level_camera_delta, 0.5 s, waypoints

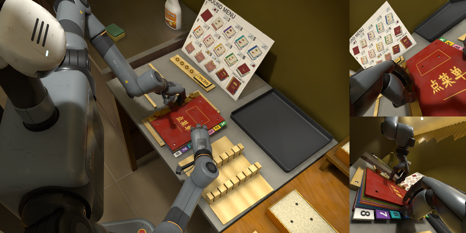R 73 1000 673, -1 77 64, -2 -64 77, 13, tips 16 32 124, 25 61 125, 6 61 124, -14 61 121. L -3 990 830, 0 100 0, -76 0 -64, 26, tips 18 -24 124, 25 -67 125, 6 -66 125, -13 -41 67. Base. Camera 1042, -1 79 61, 100 1 0

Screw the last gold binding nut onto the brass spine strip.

R500501500500500500499t502501499i500501500m500499500r500499500 L498503501500500501476t503459483i499519493m500517492r500500494 B500500500
